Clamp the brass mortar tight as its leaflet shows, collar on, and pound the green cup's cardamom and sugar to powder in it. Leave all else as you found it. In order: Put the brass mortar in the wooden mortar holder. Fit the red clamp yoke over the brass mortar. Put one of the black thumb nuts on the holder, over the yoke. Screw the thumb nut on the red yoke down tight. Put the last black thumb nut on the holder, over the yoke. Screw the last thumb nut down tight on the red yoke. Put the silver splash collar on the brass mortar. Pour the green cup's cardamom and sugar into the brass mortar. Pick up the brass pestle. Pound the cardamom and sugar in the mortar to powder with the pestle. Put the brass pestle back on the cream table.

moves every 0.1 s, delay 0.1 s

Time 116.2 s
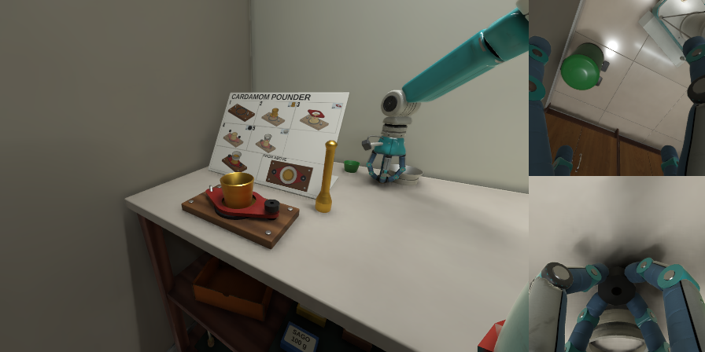C523 R589559394499600500545501589026t500481623i518500623m500520623r480500623e602470332 L395487229500600500576500565126t500573623i573500623m500427623r427500623e377460164 E460523

R500452499
R500443500500499500500
R498440498500498500500
R491442491500494500500
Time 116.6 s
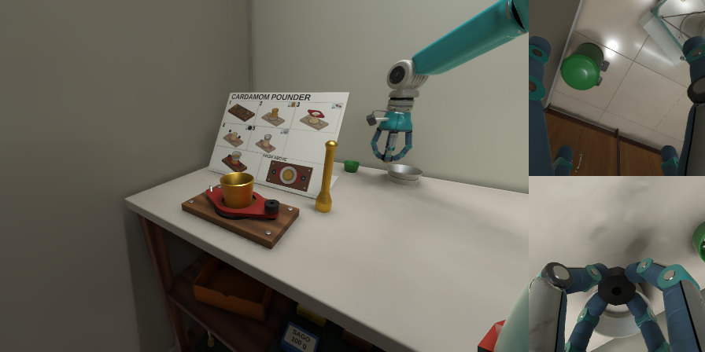C523 R589540394500600500545500589026t500481623i518500623m500520623r480500623e606462328 L395487229500600500576500565126t500573623i573500623m500427623r427500623e377460164 E460523

R483447483500487500500
R473460472500479500500
R465475464499473500500
R460486459499469500500
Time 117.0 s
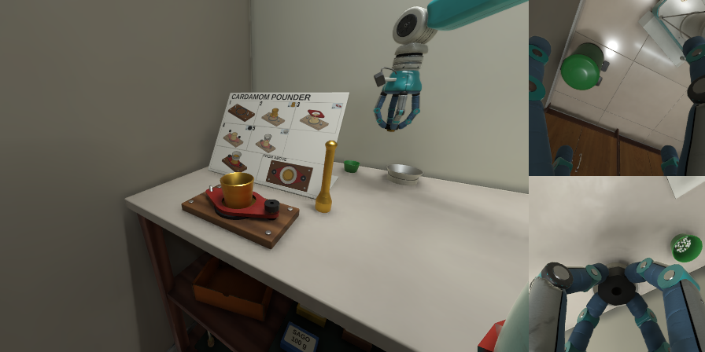C523 R584519389500600501531500595026t500481623i518500623m500520623r480500623e611454321 L395487229500600500576500565126t500573623i573500623m500427623r427500623e377460164 E460523

R458493457500467501500
R458496457500467501500
R458497457499467500500
R455497460499466500500
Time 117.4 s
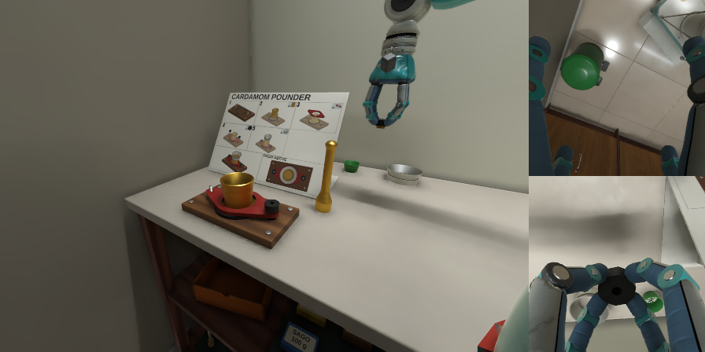C523 R564514368500600501478499598026t500481623i518500623m500520623r480500623e614451316 L395487229500600500576500565126t500573623i573500623m500427623r427500623e377460164 E460523

R452496464499465501500
R449496470499464501500
R446496476499463500500e472504529
R443496484499462500500
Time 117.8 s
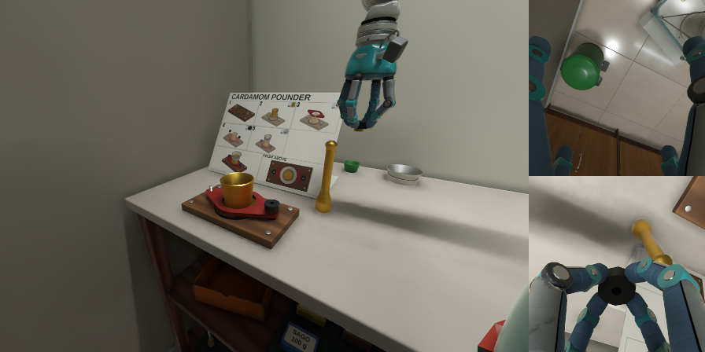C523 R546513353500600500436500577026t500481623i518500623m500520623r480500623e609452323 L395487229500600500576500565126t500573623i573500623m500427623r427500623e377460164 E460523

R442496491500462501500
R442497498500463501500
R442496505500464501500
R442496512500466501500
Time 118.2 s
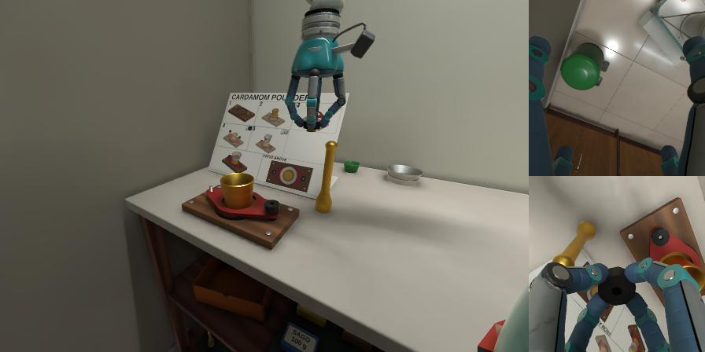C523 R518512347500600500403500522026t500481623i518500623m500520623r480500623e589456337 L395487229500600500576500565126t500573623i573500623m500427623r427500623e377460163 E460523

R442496516500467500500e442506516
R443496518500467500500e441506511
R444497518501467501500e442507506
R444503518501467501500e442509501
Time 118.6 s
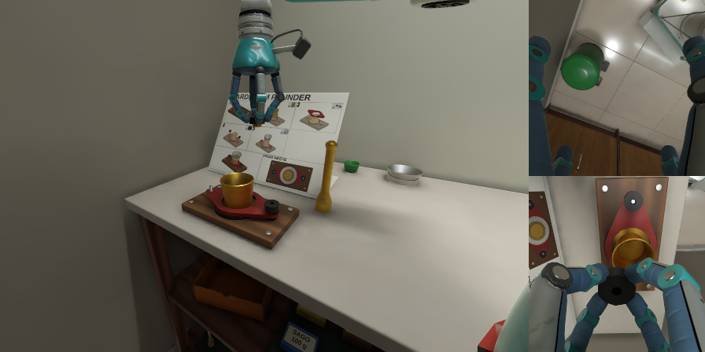C523 R495511352500600499403500478026t500481623i518500623m500520623r480500623e563459344 L395487229500600500576500565126t500573623i573500623m500427623r427500623e377460163 E460523

R447511517500469501500e442513497
R457527514500475501500e452518495
R470542510501481501500
R485549506501489501500
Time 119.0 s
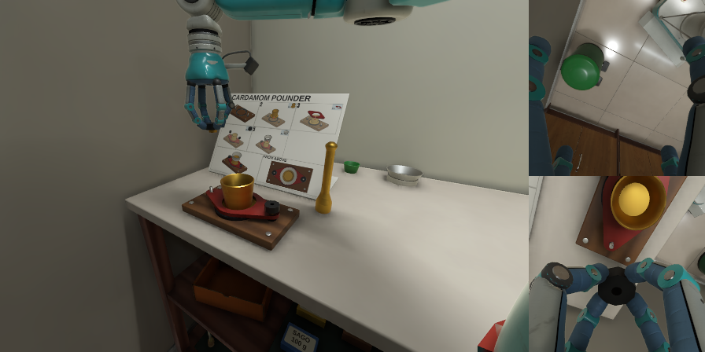C523 R469517360500600499426499432026t500481623i518500623m500520623r480500623e539465343 L395487229500600501576500565126t500573623i573500623m500427623r427500623e377461163 E460523

R495547502
R500536500
R501523499501500500500
R501510499
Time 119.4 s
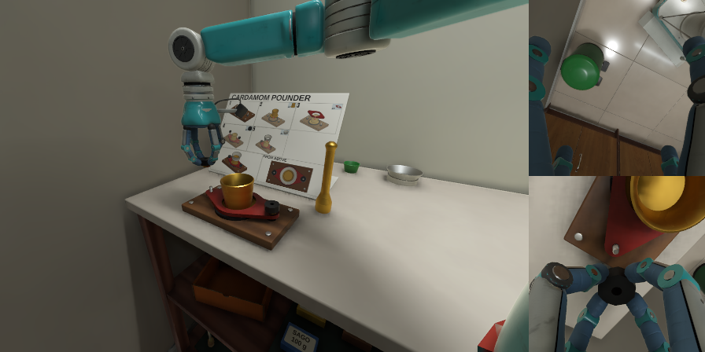C523 R464537362500600499433499425026t500481623i518500623m500520623r480500623e533476341 L395487229500600500576500565126t500573623i573500623m500427623r427500623e377461163 E460523

hold
hold
hold
Rt500516492i477500488m499476487r524500486
hold
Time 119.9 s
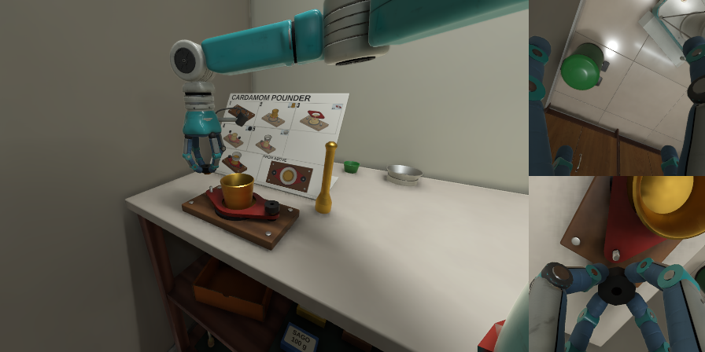C523 R464540362500600500433500425026t500481623i518500623m500520623r480500623e533478341 L395487229500600500576500565126t500573623i573500623m500427623r427500623e377461163 E460523

R501498499
hold
R501498499
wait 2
R502506500
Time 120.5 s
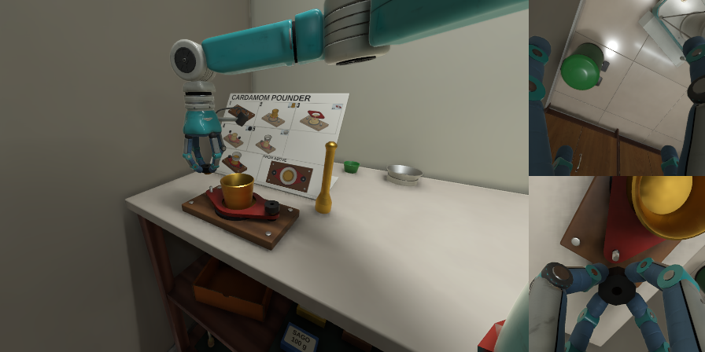C523 R464540362500600500433500425026t500481623i518500623m500520623r480500623e534478342 L395487229500600500576500565126t500573623i573500623m500427623r427500623e377461163 E460523

R503514501
R502518500
R501516499500497500500
R501510500500482500500
